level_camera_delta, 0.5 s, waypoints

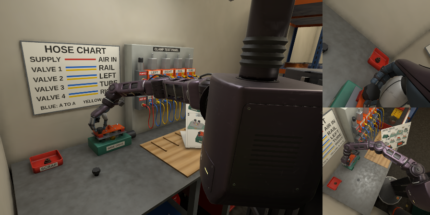R -284 374 808, 1 100 -2, -82 -1 -58, 29, tips 12 18 105, 20 60 105, 5 59 105, -8 34 55, -18 33 50. Base. Camera 497, 1 30 95, 100 -4 0

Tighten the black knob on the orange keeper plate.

R500500500500537500482t501511498i499495499m500494499r500500499l500500499 B500500500
